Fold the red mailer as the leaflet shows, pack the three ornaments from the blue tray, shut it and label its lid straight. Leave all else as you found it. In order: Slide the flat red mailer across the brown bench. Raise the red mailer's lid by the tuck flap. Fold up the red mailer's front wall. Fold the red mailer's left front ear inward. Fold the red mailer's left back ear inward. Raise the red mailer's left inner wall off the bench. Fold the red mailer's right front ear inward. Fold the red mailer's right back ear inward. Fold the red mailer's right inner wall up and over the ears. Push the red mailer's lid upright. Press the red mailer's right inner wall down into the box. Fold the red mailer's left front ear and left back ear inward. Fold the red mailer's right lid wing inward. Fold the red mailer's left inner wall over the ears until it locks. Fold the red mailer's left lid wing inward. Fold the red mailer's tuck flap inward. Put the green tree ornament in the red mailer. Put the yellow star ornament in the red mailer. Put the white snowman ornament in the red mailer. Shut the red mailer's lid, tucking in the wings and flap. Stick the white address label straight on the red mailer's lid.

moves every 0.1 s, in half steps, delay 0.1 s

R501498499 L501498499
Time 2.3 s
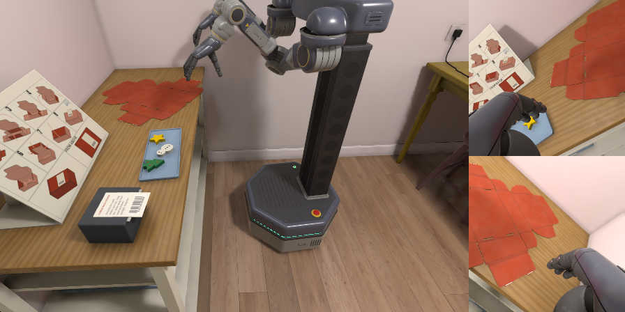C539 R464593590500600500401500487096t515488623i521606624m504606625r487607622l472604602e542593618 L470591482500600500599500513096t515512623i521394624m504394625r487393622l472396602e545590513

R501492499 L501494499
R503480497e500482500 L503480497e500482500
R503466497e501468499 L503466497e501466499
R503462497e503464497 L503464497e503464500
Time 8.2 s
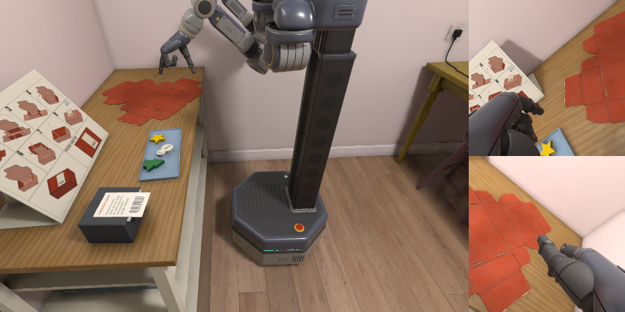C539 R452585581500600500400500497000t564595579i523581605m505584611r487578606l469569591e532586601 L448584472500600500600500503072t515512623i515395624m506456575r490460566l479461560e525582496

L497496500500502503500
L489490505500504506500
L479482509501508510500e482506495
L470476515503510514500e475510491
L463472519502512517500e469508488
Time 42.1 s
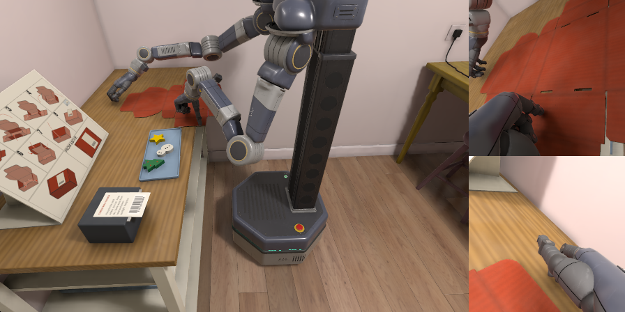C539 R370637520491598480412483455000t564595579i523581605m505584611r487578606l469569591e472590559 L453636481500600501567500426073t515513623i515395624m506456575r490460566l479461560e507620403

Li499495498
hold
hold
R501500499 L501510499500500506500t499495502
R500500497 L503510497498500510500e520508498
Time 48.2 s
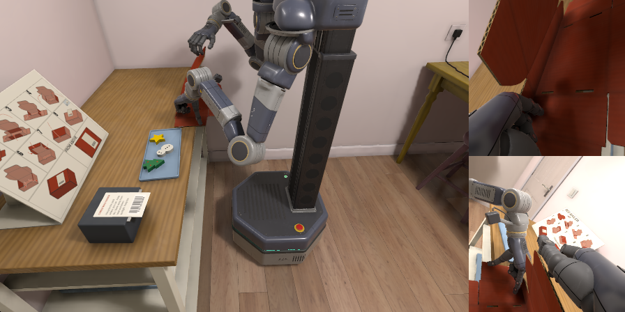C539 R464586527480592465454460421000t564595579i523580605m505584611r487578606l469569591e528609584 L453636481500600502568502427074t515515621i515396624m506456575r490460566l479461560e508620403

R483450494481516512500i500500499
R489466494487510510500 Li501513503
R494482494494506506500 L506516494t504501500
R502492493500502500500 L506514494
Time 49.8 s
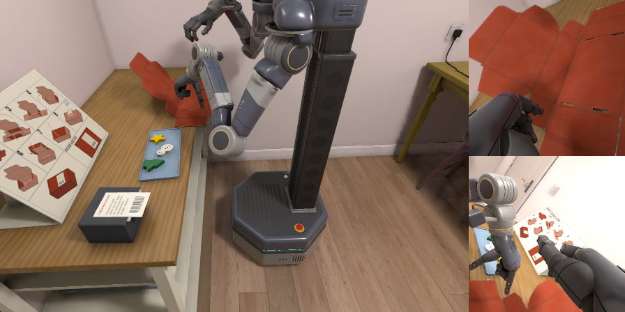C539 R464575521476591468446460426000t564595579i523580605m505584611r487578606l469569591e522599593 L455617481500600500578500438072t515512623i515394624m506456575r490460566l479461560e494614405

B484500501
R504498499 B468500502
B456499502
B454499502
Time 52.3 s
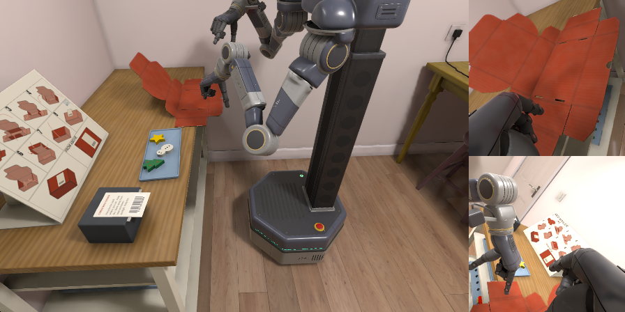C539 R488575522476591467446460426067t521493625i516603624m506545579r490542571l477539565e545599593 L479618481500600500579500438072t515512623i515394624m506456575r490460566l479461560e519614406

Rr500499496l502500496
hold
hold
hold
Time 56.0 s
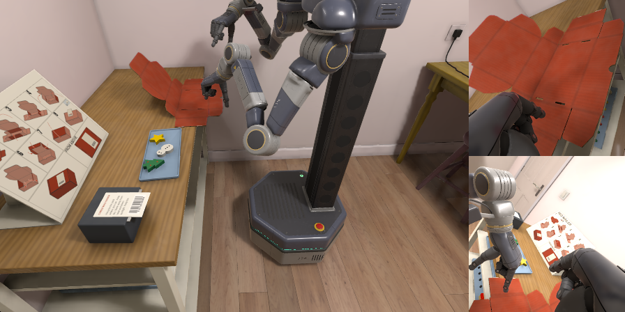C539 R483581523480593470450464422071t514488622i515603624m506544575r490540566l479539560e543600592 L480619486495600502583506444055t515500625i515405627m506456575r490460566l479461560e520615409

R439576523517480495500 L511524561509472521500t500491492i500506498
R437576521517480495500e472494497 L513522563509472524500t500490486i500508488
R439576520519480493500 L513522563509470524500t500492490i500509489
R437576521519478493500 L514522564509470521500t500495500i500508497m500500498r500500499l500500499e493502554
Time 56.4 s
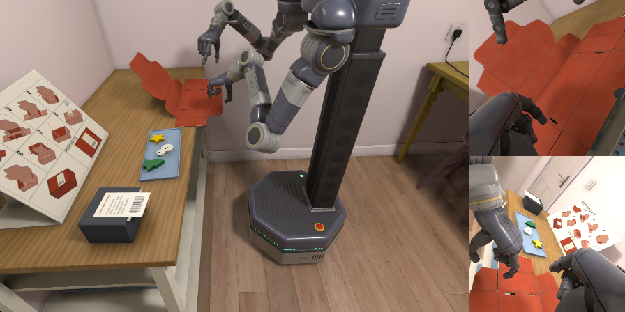C539 R469598529489597480462477411071t514488622i515604624m506544575r490540566l479539560e537600590 L481624501477597505591523465035t515487612i515418617m506456575r490460566l479461560e522619420

R437576521519478493500 L514524561509472521500t500500497i500500496m500500499r499500500l500501500e489498558
R437576521517480495500 L513522557508472523500t500497496i500502499l501500500e490496562
R439576520517480495500 L513522551508474520500t500490494i501509497m500500498r500500498l500500498
R442574517517482495500 L508520534507484513500t501485495i502516497m500500497r500500497l501500497
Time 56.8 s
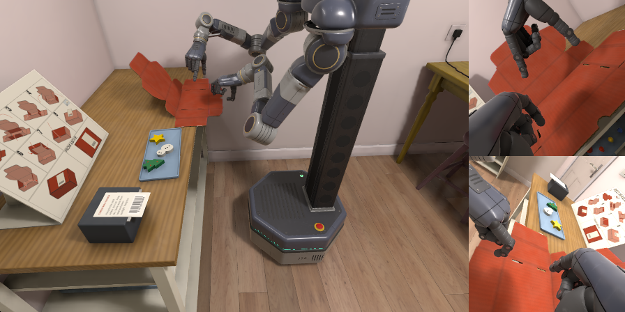C539 R455616534497600492477491403071t514488622i515604624m506544575r490540566l479539560e525596588 L483630514461592504591539486028t515482609i515423615m506456573r490460566l479461559e520618433

R449572516516484496500 L501520516504492507500t500503502i500497500m500500501r500500501l500500501
R466564511511488497500 L498520504t500502500i500498495m500500501r500499500l501500500
R484554504e490504490 L497520500t500511501i499490496m500500503r500500502l500500502
R497540500 L499520499
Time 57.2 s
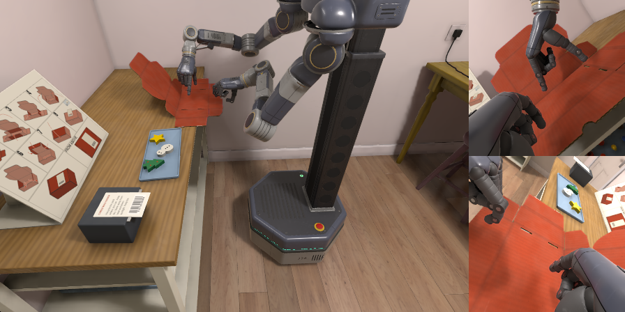C539 R446631537501600500485500401071t514488622i515604624m506544575r490540566l479539560e518595584 L482634516458591504590542490025t516481609i516425610m506456573r490459565l479461559e521619435

R503528500501500501500 L499520499
R503522500 L497520497
R501520499 L494520497
R501516499t501500501 L489516497
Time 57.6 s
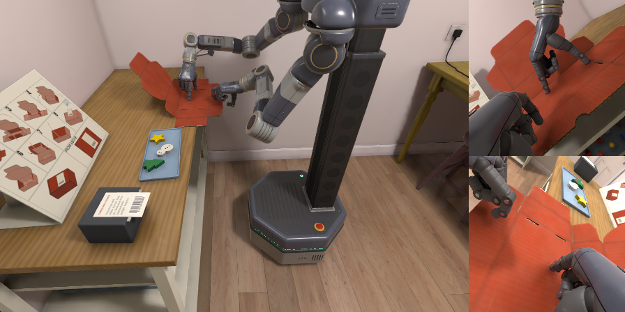C539 R446636537500600500485500401072t515487622i515604624m506544575r490540566l479539560e519596584 L482639516458591504590542490033t516486609i516420609m506457575r490460566l479461560e523620434

R501518499 L480512497
Ri500502499 L470504498
L465496498
Rt501502501i500503499 L470486498e482490498
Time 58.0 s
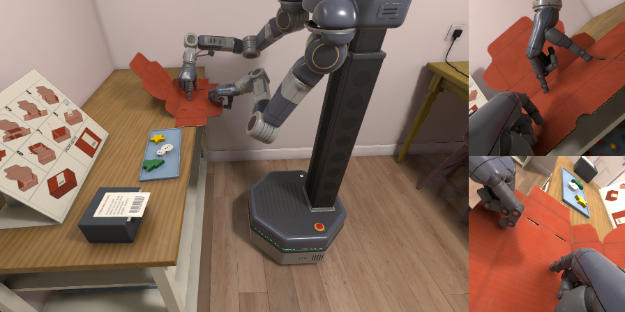C539 R446636537499600500486499401072t515486622i515604624m506544575r490540566l479539560e519597583 L476640516458591504590542490033t516486609i516420609m506457575r490460566l479461560e522619433

L479478498
Ri500504499 L487468498
L490460498
R501518499t501502500 L487458498t499499499
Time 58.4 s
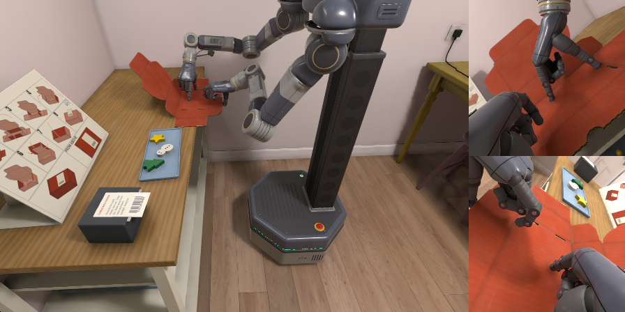C539 R446636537499600500486500401072t515487623i515605624m506544575r490540566l479539560e519597583 L472634515458591504590542490035t516488610i516420609m506457575r490460566l479461560e518617433

L482460498
Rt500502500i500503499 L477462500t499497498
L470466498
Rt500503501 L465474498t499496498
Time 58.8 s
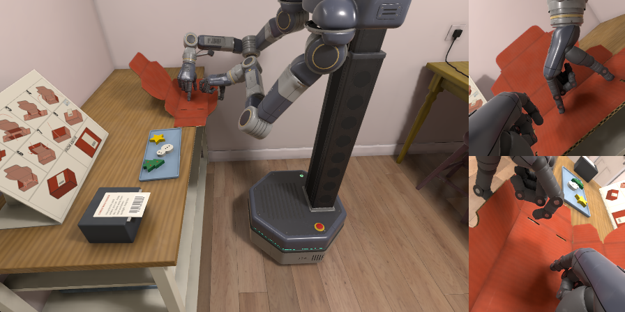C539 R446636537499600500485500401072t516488622i515606624m506544575r490540566l479539560e519596583 L468627515458591504590542490035t515488609i516420609m506457575r490460566l479461560e515615434

L462480498e479482498
Rt500504500 L459488498t500496498
L456494498
L456502498
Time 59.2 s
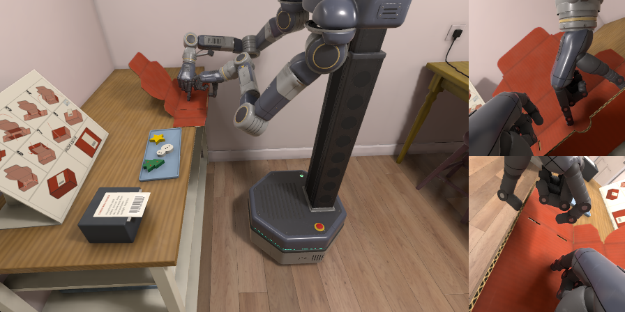C539 R446636537499600501485501401072t516488622i514607623m506544575r490540566l479539560e519596583 L460625515458591504590542490033t515486608i516420609m506457575r490460566l479461560e512612434

Rt500505502 L458508496
L466510496
Ri502500500 L475510497t500498500
L486508497
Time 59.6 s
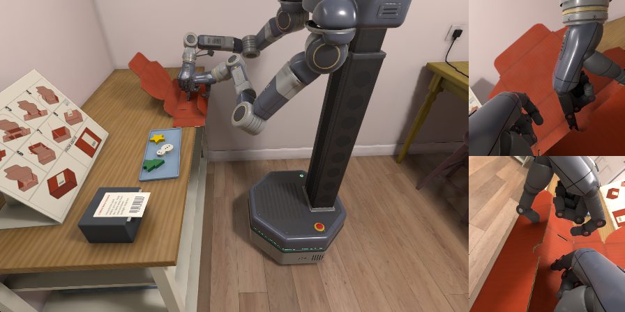C539 R446636537499600501485501401072t516488623i514607623m506544575r490540566l479539560e519596583 L453627515458591505590542490032t515485608i516420609m506457575r490460566l479461560e511611434

Rt499504500i502500500
Lt500499501
Ri502499501 Lt500500501
hold
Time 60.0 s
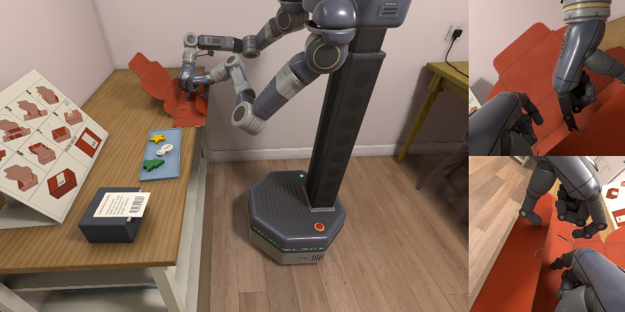C539 R446636537499600501485501401072t516488622i515608623m506544575r490540566l479539560e519596583 L452627514458591505590542490032t516485608i516420609m506457575r490460566l479461560e511611433

Ri502498501 L497504497
Ri502498501
Ri502497501
Lt499500501
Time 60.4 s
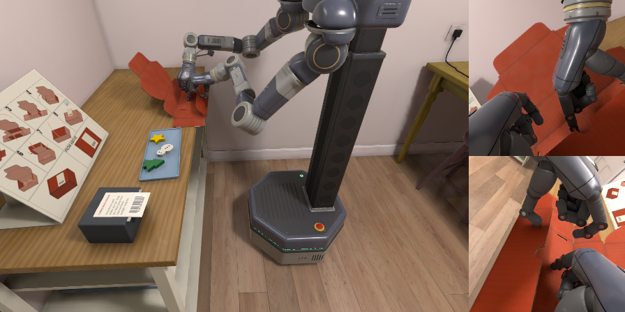C539 R446636537499600501485501401072t516488622i515607623m506544575r490540566l479539560e519596583 L452627514458591505590542490032t516485608i516420609m506457575r490460566l479461560e511611433

Rt498504501
hold
Ri502496502 Lt499501501
hold
Ri503496501
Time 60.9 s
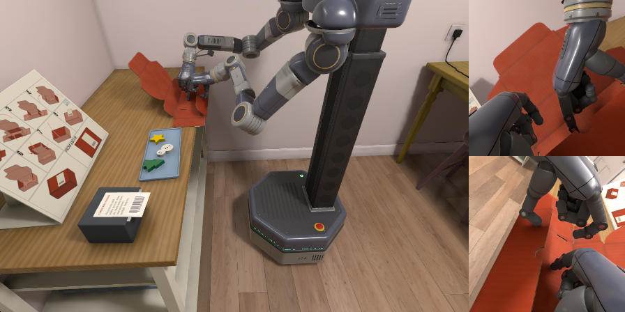C539 R446636537499600501485500401072t516488622i515606623m506544575r490540566l479539560e519596583 L452627514458591505590542490033t516486609i516420609m506457575r490460566l479461560e510611433

hold
hold
Ri503495502
Ri502493503
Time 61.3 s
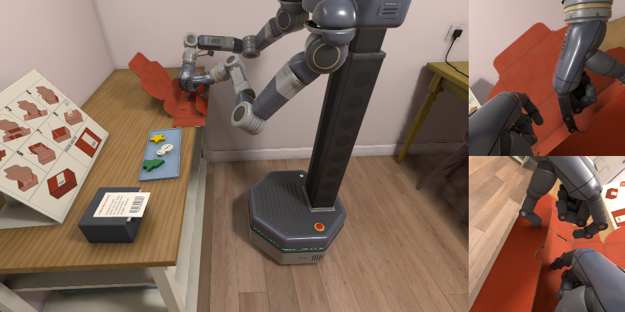C539 R446636537499600501485500401073t516487622i515607623m506544575r490540566l479539560e519596583 L452627514458591505590542490033t516486609i516420609m506457575r490460566l479461560e510611433

Ri503491503
Ri502490503
Ri502489503
Rt497505501i502487504
Ri502486504 Lt498501501
Ri502485504
hold
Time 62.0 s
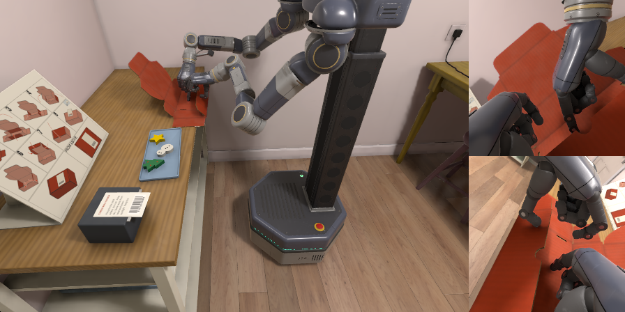C539 R446636537499600500485499401072t515487622i515605624m506544575r490540566l479539560e519596583 L452626514458591505590542490033t515486609i516420609m506457575r490460566l479461560e510611433

hold
hold
Rt497506501 Lt499501500
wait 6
Lt500500501
hold
Lt500499500
hold
hold
hold
Ri503487503
hold
hold
Lt501500500
hold
L499502499t500502503i499498503
L513488496t499508513i499491515
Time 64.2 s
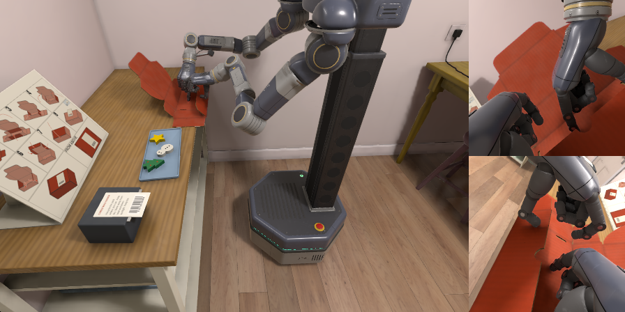C539 R446635537499600500484500401072t515487622i515605624m506544575r490540566l479539560e519597583 L452627514458591505590542490033t516486609i515419610m506457575r490460566l479461560e511611433

L528472492t501517516i500482515
L548462487t498523509i501479508e500502494
L563460482500502500500t502518501
L564466472499508496500t501509499
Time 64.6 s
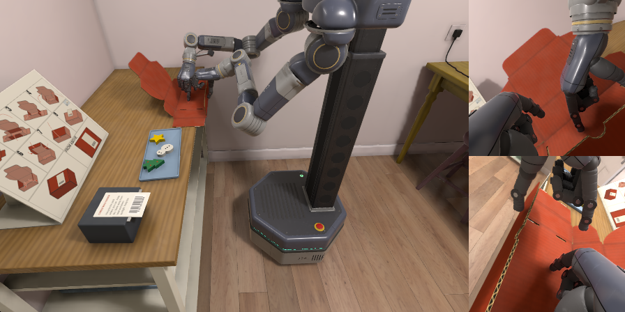C539 R446635537499600500484499401072t515487622i516605624m506544575r490540566l479539560e519597583 L462619511458591505590542489068t515509623i515396624m506457575r490460566l479461560e511612432

L560476459495514489500t500503500i500498500
Ri502487504 L552484447492522483500
L548490440492528480500e522516445
Ri502487503 L545494437493528479500e525514443
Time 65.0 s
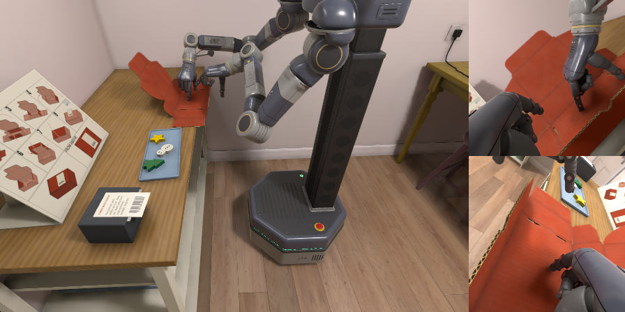C539 R446635537499600500484500401072t515487622i516604624m506544575r490540566l479539560e519597583 L474615501469595507591531474072t515512623i515394624m506457575r490460566l479461560e516615423

L542494437492528477500
L539494440491530479500
L538498441491530479500
L538516447491526479500
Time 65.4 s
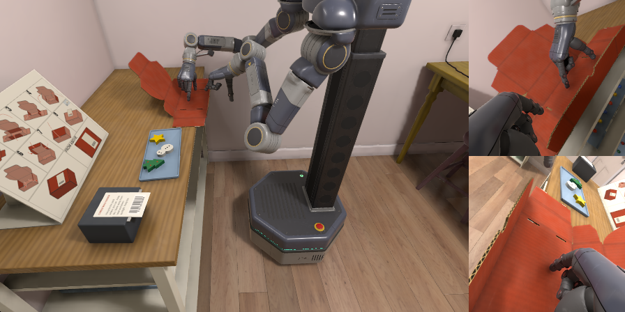C539 R446635537499600500485499401072t515487622i515604624m506544575r490540566l479539560e519597583 L484614487487599506587515452072t515512623i515394624m506457575r490460566l479461560e523618412

L538536458490522481500
L533552474492518486500e558522477
L527558485493514490500
L516546496496508493500
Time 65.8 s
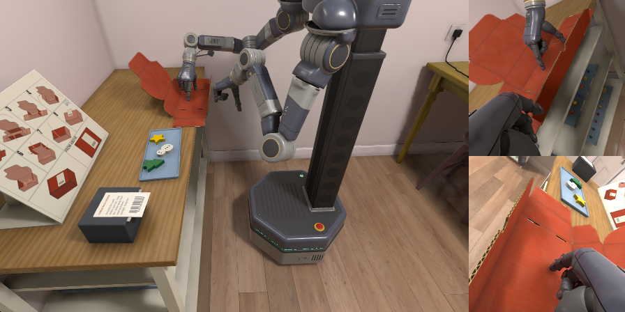C539 R446635537499600500485499401072t515487622i515604624m506544575r490540566l479539560e519597583 L492625480498600501580502439072t515512623i515394624m506457575r490460566l479461560e536623407

L504530504
L491520505499500499500
L482516504
L465510503
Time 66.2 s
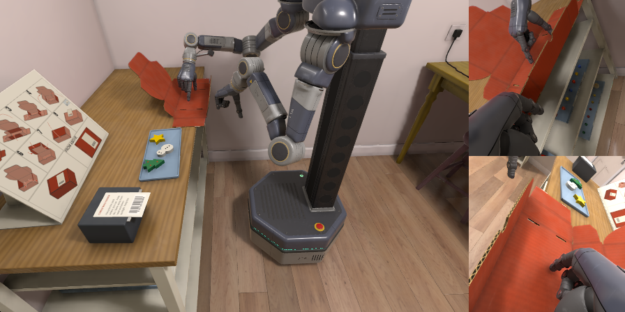C539 R446635537499600500485499401072t515487622i515604624m506544575r490540566l479539560e519597583 L491630481500600500579500438072t515512623i515394624m506457575r490460566l479461560e539624408

Ri501487503 L446500502
L439490506
L443482513
L450478529
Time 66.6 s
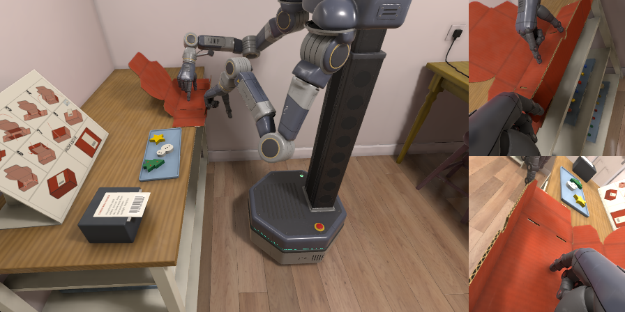C539 R446635537499600500485499401072t515487622i515604624m506544575r490540566l479539560e519597583 L479629482501600500579499438071t515512623i515396624m506457575r490460566l479461560e527619407

Ri502487503 L458480543
L472488555i500497499e444470526
L487494559
L499498551i501496499
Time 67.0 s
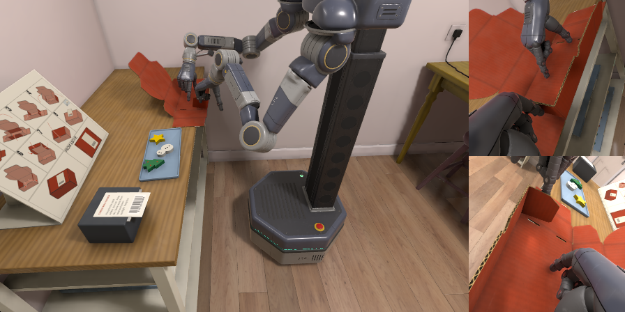C539 R446635537499600499485499401072t515487622i515604624m506544575r490540566l479539560e519597583 L472626493500600500579499439071t516512623i515396624m506457575r490460566l479461560e515612413

L506502538i501497499
L496496504
L477488467
L459486440
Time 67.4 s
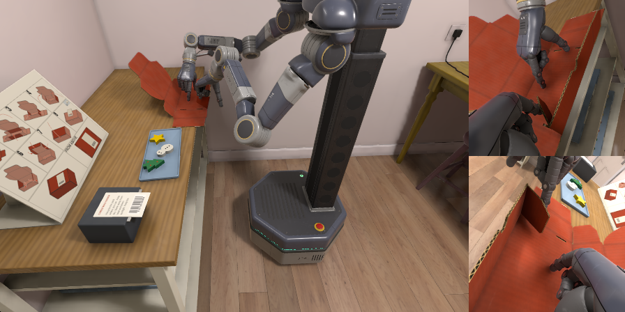C539 R446635537499600500485499401072t515487622i515604624m506544575r490540566l479539560e519597583 L470624495500600500579500439072t516512623i515394624m506457575r490460566l479461560e513611414

L446490427499496501500
L438500427497494503500i499500500e508494462
L434512434497492503500e505492468
L432520441497492500500
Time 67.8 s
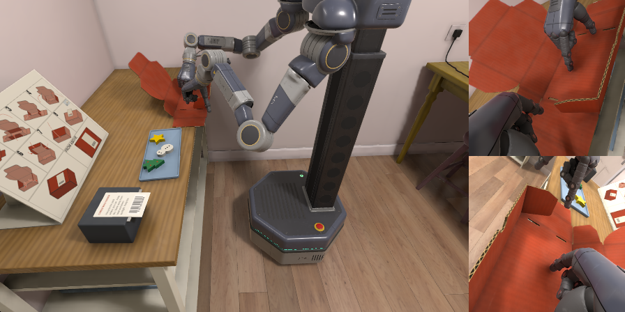C539 R446635537499600499485499401072t515487622i515604624m506544575r490540566l479539560e519597583 L457624479499600499581500442072t516512623i515394624m506457575r490460566l479461560e515610406

L429522449499492501500
L426522469499494501500
L427524490499498501500i501500500
L433524508
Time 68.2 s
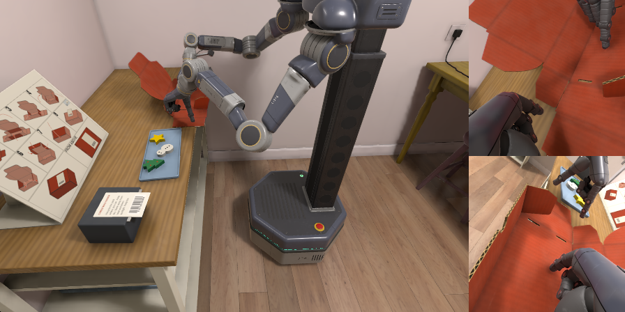C539 R446635537499600499485499401072t515487622i515604624m506544575r490540566l479539560e519597583 L441629471499600497584500445072t516512623i515394624m506457575r490460566l479461560e512608405

L443520519
L467514529501502501500
L496508537503506500500
L525500532501506499500e498502504
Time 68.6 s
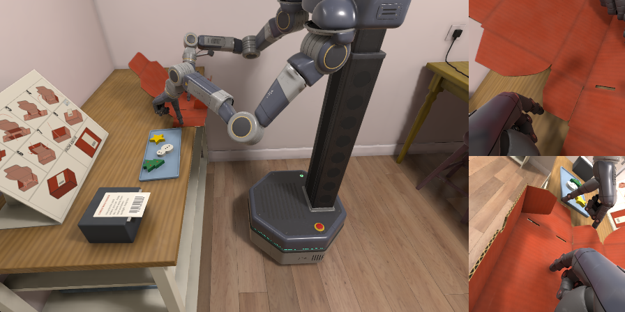C539 R446635537499600499485499401072t515487622i515604624m506544575r490540566l479539560e519597583 L433633477499600498582500443072t516512623i516394624m506457575r490460566l479461560e507605410

L546492519500504500500e510508493
L558482517501506499500
L556474521503508497500
R504520502 L547472529500508497500i503501501
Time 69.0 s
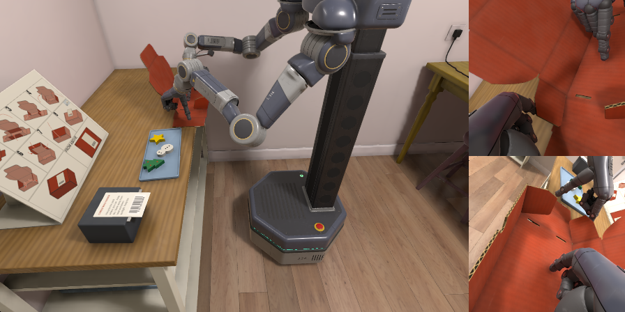C539 R446635536499600499485499401072t515487622i515604624m506544575r490540566l479539560e519597583 L443628481499600500580501441072t516512623i515394623m506457575r490460566l479461560e510607409

L539472540
L529480553
L517490558
L506498552
